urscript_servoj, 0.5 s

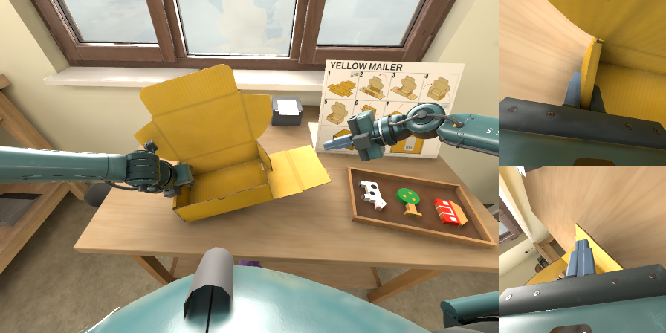R joints 88 77 -103 102 -56 34 -128, 511 -292 889, 48 61 -63, -54 -37 -76, 0. L joints 93 37 -121 107 -131 46 -83, 514 123 786, 50 -18 -85, 2 -98 22, 9. Torso joints 328. Base. Head -8 46. Camera 109 -11 1257, 69 -10 -72, -14 -99 0
servoj([1.5416, 1.3369, -1.8002, 1.7763, -0.9749, 0.5902, -2.2420]) # right
rq_move(255) # right
servoj([1.6275, 0.6502, -2.1113, 1.8758, -2.2950, 0.8031, -1.4489]) # left
rq_move(234) # left
set_torso([0.328])
set_base([0.000, 0.000, 0.0000])
set_head([-0.1396, 0.8045])

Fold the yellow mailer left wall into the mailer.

servoj([1.3762, 1.2944, -1.8036, 1.6546, -0.6315, 0.5135, -2.5972]) # right
servoj([1.6240, 0.6564, -2.1089, 1.8820, -2.3110, 0.8010, -1.4386]) # left
rq_move(255) # left
